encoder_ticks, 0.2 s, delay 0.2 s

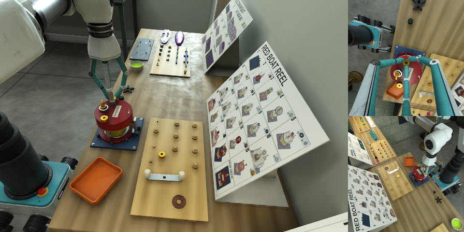R joints 107 23 -91 124 100 -87 114, 453 41 110, 0 1 -100, 97 -24 0, 15, tips 0 -12 199, 13 4 199, -13 9 199. Torso joints 260. Base. Camera 662 -470 530, -2 73 -68, 99 8 6
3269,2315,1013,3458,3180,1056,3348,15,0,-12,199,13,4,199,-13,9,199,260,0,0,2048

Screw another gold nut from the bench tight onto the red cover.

3279,2315,1003,3458,3184,1061,3567,0,0,-7,197,3,6,197,-8,3,197,260,0,0,2048
